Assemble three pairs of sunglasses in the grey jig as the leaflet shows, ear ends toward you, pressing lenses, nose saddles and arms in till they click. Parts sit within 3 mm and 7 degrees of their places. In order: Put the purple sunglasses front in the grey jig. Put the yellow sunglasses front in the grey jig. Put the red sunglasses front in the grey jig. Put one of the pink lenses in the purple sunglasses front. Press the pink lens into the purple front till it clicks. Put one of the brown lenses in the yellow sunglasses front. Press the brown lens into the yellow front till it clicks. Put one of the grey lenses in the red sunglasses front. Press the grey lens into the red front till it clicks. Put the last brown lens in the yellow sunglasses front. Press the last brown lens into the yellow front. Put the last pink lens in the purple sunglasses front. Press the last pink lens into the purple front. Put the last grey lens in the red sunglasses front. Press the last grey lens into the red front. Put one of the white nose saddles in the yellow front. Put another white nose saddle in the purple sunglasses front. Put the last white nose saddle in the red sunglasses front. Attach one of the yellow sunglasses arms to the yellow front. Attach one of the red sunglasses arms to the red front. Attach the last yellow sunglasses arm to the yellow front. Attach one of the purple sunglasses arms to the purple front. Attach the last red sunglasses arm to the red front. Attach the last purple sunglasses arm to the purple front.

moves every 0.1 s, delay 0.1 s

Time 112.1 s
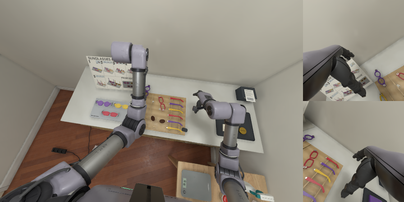C569 R571655309500600500514500599096t515488623i526605624m505606625r484606622l460602603e589643215 L480623353500600500486500401096t515512623i526395624m505394625r484394622l460398603e480623267 E509569

hold
E510499
E535497
E569493
E598490
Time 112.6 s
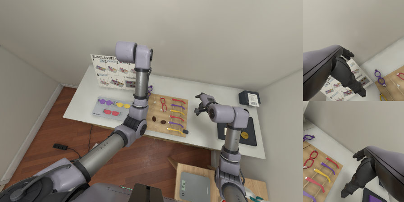C569 R574655306500600500518500598096t515488623i526605624m505606625r484606622l460602603e588643211 L485623354500600500482500402096t515512623i526395624m505394625r484394622l460398603e482623268 E513568

E612489
E606490
E582492
hold
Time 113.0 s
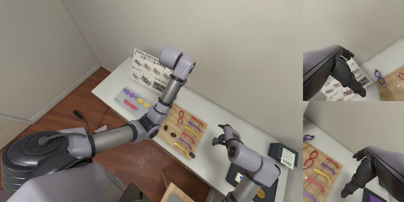C566 R596656267500600500559500581096t515488623i526605624m505606625r484606622l460602603e568643176 L537623349500600500441500419096t515512623i526395624m505394625r484394622l460398603e497624273 E539566

hold
hold
hold
hold
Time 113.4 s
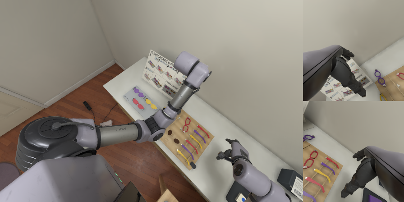C565 R599656251500600500571500570096t515488623i526605624m505606625r484606622l460602603e556644166 L553624342500600500429500430096t515512623i526395624m505394625r484394622l460398603e501624273 E545565

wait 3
Lm500513500r500505501
Lm500539491r502528499l503515506
Lm500556468r505559477l510546501
Li500501500m500546454r504558452l513562477
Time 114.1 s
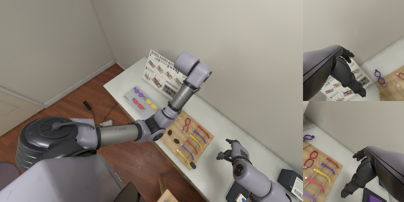C565 R599656251500600500571500570096t515488623i526605624m505606625r484606622l460602603e556644166 L554624342500600500429500430089t515512623i526395624m505422621r486413622l462407607e501624273 E546565

Lm500523460r502534448l509545453
Lr500508467l503518460
Li500499500m500501493r500501491l500501480
Lr500500497l500501494
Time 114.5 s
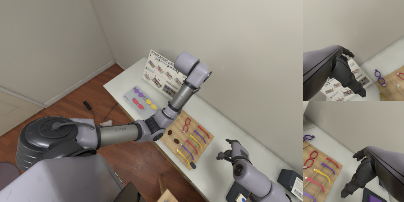C565 R599656251500600500571500570096t515488623i526605624m505606625r484606622l460602603e556644166 L554624342500600500429500430071t515512623i526396624m505457575r489460568l473463565e501624273 E546565

R497500500500499502500 L497504502500499500500t500497501i499507501l500500496
R488499499501498507500 L488513506499496501500t500494501i499511501
R479498498502496512500 L478524510498492501500t500491501i499512500
R472496496502495515500 L468534515498488501500t500490500i499510498
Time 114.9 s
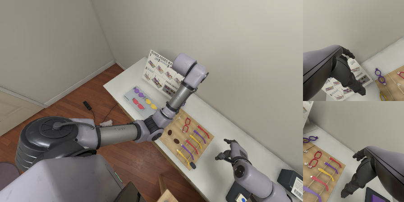C565 R595656251493600501570504572096t515488623i526605624m505606625r484606622l460602603e556644165 L550627343499600499431499427063t515508624i525404626m505457575r489460566l473463560e500626274 E546565

R468494493502494518500 L461542519498485502500t500490499i499509494
R466491491501493520500 L458545520498485502500t500490495i499510490
R466489489501493520500 L458545520498487502500t500489490i499509487
R467487488500493519500 L458545520498490501500t500489486i499509490
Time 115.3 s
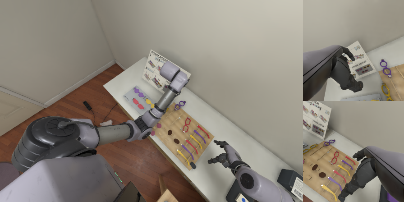C565 R580652248467594502560519578096t515488623i526605624m505606625r484606622l460602603e558642161 L534646351498600495448495415042t515494622i524418617m505457575r489460566l473463560e486637276 E546565

R471487488499493518500 L460544520499492501500t500490489i499509495
R476487488500494516500 L460543519499493501500t500490494i499509499
R483489490500496512500 L464538517499495501500t500490498i499505500
R492495495499498506500 L474527512499496501500t500497499i500504499
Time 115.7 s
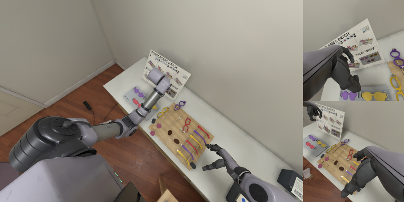C565 R568647242446584498546532583096t515488623i526605624m505606625r484606622l460602603e561640158 L516664359497600492459492409023t515481609i523430610m505457575r489460566l473463560e466645280 E546565

R498498499 L484517508500497500500t501493498i499510496m500500498r500499498l500499498
L493508503t500501500i500501500m500500499r500499500l500499500
Lt500498500m500500501
Lm500500501r500500501l500500501
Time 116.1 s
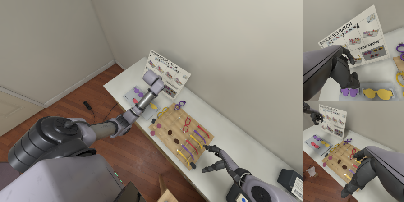C565 R566646241443582497544534583096t515488623i526605624m505606625r484606622l460602603e561639157 L510671362497600492462491408015t516476608i523435609m505457573r489459566l473462559e457647282 E546565

hold
B500500498
B499501491
B497501480
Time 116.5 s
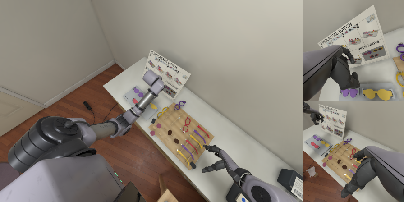C565 R566646241443582497545534583096t515488623i526605624m505606625r484606622l460602603e561639157 L511671362497600492461491408016t516475608i523432610m505457574r489459566l473462560e457648282 E546565

L500500500 B495502467
B494503455
B493504444
B492505438
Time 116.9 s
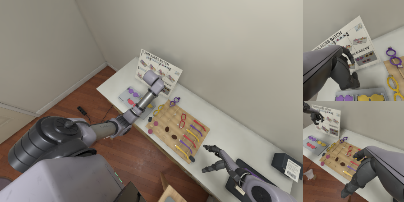C565 R568646237443582498546534582096t515488623i526605624m505606625r484606622l460602603e563640155 L515671359497600492460491409016t516475608i523432610m505457574r489459566l473462560e459648280 E546565

B491505430
B490506426
B490506424
B490506423
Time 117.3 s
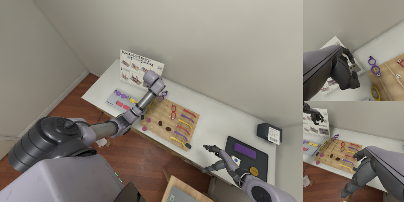C565 R566648241443582498546534582096t515488623i526605624m505606625r484606622l460602603e561641160 L513672363496600492460491409016t516475608i523432610m505457574r489459566l473462560e456649284 E546565

B490505423
B491505427
B491505433
B492505441
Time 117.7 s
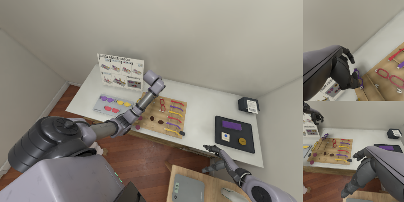C565 R567647238443582497544534583096t515488623i526605624m505606625r484606622l460602603e562640154 L511672359497600492462491408016t516475608i523432610m505457574r489459566l473462560e458649279 E546565

B493504450
B495503460
B497502472
B498501485
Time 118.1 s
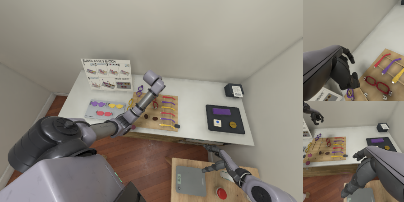C565 R568646240443582498546534582096t515488623i526605624m505606625r484606622l460602603e562639156 L513671361496600492460491409016t516475608i523432610m505457574r489459566l473462560e459647282 E546565

hold
hold
hold
hold
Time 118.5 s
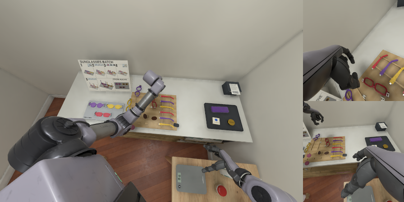C565 R567646241443582497545534583096t515488623i526605624m505606625r484606622l460602603e562639156 L512671361497600492461491408016t516475608i523432610m505457574r489459566l473462560e458647282 E546565

hold
L490510505500498500500
L479521510499497500500
L466534515499495501500
L460540518499493501500
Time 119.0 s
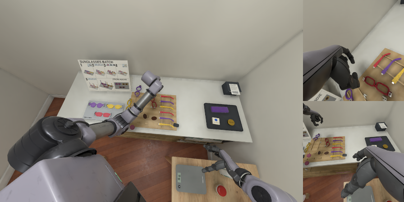C565 R567646241443582497545534583096t515488623i526605624m505606625r484606622l460602603e562639156 L507675364497600491463491407016t516475608i523432610m505457574r489459566l473462560e454648283 E546565

L457544519499492501500
L455547520499491501500
L456547520498489501500
L455547520498486502500
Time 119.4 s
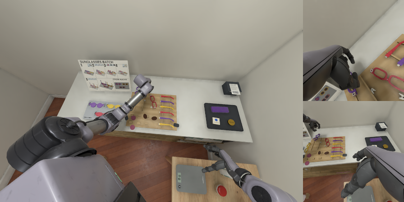C565 R567646241443582497545534583096t515488623i526605624m505606625r484606622l460602603e562639156 L490693372496599489474488404016t516475608i523432610m505457574r489459566l473462560e439648286 E546565

L458546519498485502500
L464542517498487502500
L472534513499489501500
L481523509500492501500
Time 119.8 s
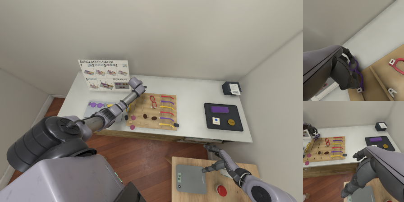C565 R567646241443582497545534583096t515488623i526605624m505606625r484606622l460602603e562639156 L472713380496599483494483402016t516475608i523432610m505457574r489459566l473462560e435645292 E546565

L491512504
hold
hold
hold
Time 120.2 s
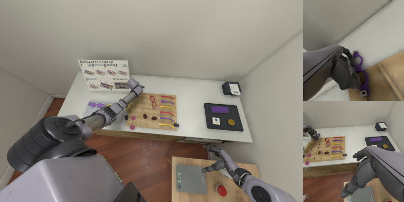C565 R567646241443582497545534583096t515488623i526605624m505606625r484606622l460602603e562639156 L467719382497598483501483401016t516475608i523432610m505457574r489459566l473462560e436644294 E546565

hold
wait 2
L501506501501500501500
L501512502503500502500
L501513501
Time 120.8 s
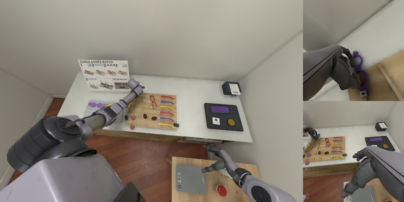C565 R567646241443582497545534583096t515488623i526605624m505606625r484606622l460602603e562639156 L467720382496599484501484401016t516475608i523432610m505457574r489459566l473462560e437644294 E546565

L500511499501500501500
hold
hold
L499501499
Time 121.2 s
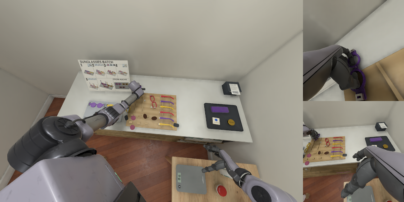C565 R567646241443582497545534583096t515488623i526605624m505606625r484606622l460602603e562639156 L467724382495599486502486401016t516475608i523432610m505457574r489459566l473462560e440644294 E546565

hold
Lt500499501i500502500
Lt500496501i500505500
Lt500492501i499509500
Lt500491501i500505500
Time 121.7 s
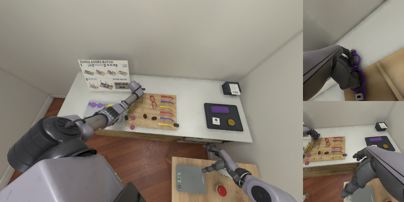C565 R567646241443582497545534583096t515488623i526605624m505606625r484606622l460602603e562639156 L467724382495599486502486401012t516473608i522435610m505457574r489459566l473462560e440644294 E546565

Lt500493500i500505499
Lt500504500i500502499
Lt500502498i499505497m500500498r500500498l500500498
Lt500499498i499507496m500500497r500500497
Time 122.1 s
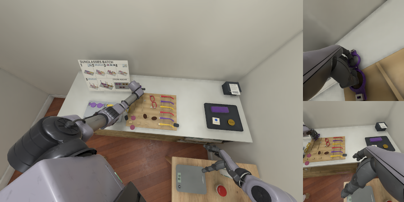C565 R567646241443582497545534583096t515488623i526605624m505606625r484606622l460602603e562639156 L467724382495599486502486401006t516469608i522439610m505457574r489459566l473462560e440644294 E546565

Lt500495498i499507497m500500497l500500497
Lt500497499i500504499m500500497r500500497
Lm500500497r500500497l500500498
Lt500498500i500503500m500500497l500500498
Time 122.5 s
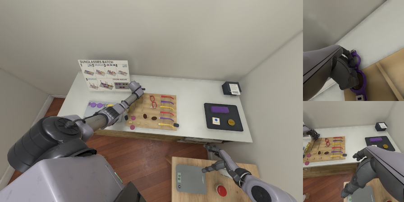C565 R567646241443582497545534583096t515488623i526605624m505606625r484606622l460602603e562639156 L467725382495599486502486401006t516470608i522442609m505456570r489459562l473462557e440644294 E546565

Lm500500497r500500497l500500498
L500499499i500503499r500499498l500499498
L500492499t501497499m500499498
L499482500500499500500t501496499i500504499r500499499l500499499
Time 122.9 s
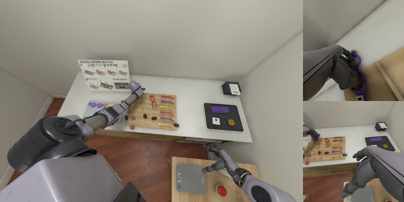C565 R567646241443582497545534583096t515488623i526605624m505606625r484606622l460602603e562639156 L467724382495599486502486401006t515470608i522442610m505456567r488459559l473461554e440644294 E546565

L496467497501494500500
L490456491501488501500m500500501r500500501
L479454482501481501500l500500501
L467460474501477501500i500504497
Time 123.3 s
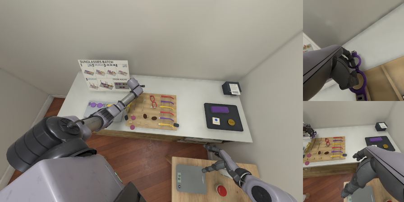C565 R567646241443582497545534583096t515488623i526605624m505606625r484606622l460602603e562639156 L464709380496599487514488402006t516470608i522443610m505456567r488458559l473461553e432646291 E546565

L455476466502475501500t501495498l500501500
L449492462502475502500i500505497m500500499r500500499l500500499
L446499461501474502500m500500498r500500498
L445500462501473501500l500499499
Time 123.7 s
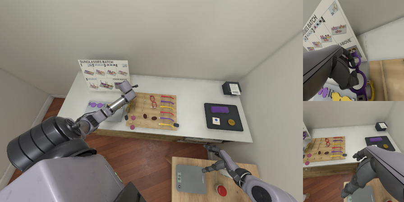C565 R567646241443582497545534583096t515488623i526605624m505606625r484606622l460602603e562639156 L445700365498599490549492413006t516470609i522443610m505456567r488458559l473461554e412644282 E546565

L443500465501473501500l500499499
L441501469502473501500
L438501476502472502500
L437500482501473502500
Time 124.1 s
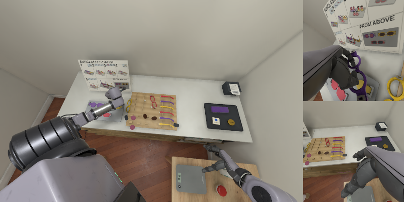C565 R567646241443582497545534583096t515488623i526605624m505606625r484606622l460602603e562639156 L420700351501600493579495439006t516470609i522443610m505456565r488458558l472460552e390634277 E546565

L436499486501473501500
L433500488502473501500
L433504489502473502500
L439511492502474502500
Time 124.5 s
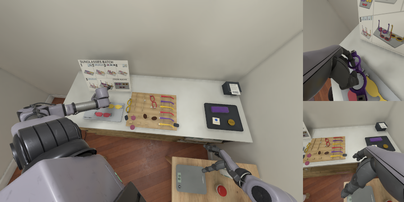C565 R567646241443582497545534583096t515488623i526605624m505606625r484606622l460602603e562639156 L392701345501600497597498474006t516470609i522443610m505456565r488458558l472460552e372612284 E546565

L452527495502476501500
L468541498501481501500
L484542497500487501500
L493530498500493501500
